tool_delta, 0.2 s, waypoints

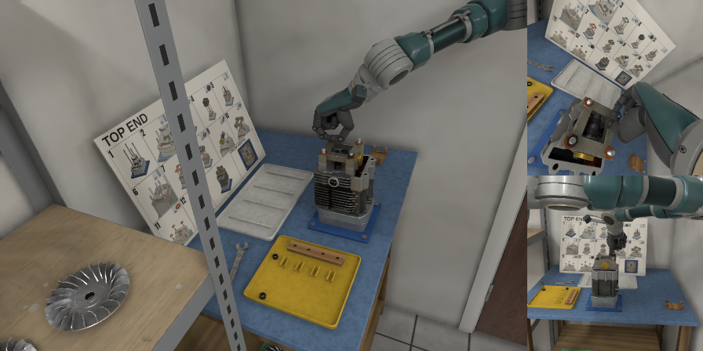R 113 444 764, -3 100 2, -84 -4 53, 0, tips 21 42 106, 19 50 108, 7 45 63, -10 42 56, -22 42 51. Base. Camera 1443, -6 57 82, 99 10 0

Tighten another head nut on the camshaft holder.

R492501499499496559500t498509495i502492494m500500500r499501501l500499501 B500500500
